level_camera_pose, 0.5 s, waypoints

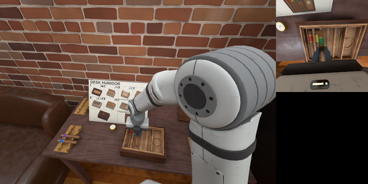R -2 596 356, 0 100 0, 99 0 -10, 16. Base. Camera 707, 0 64 77, 100 0 0
R499649339500600500599500490016 B500500500

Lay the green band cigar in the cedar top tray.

R503649338501600500599499484010
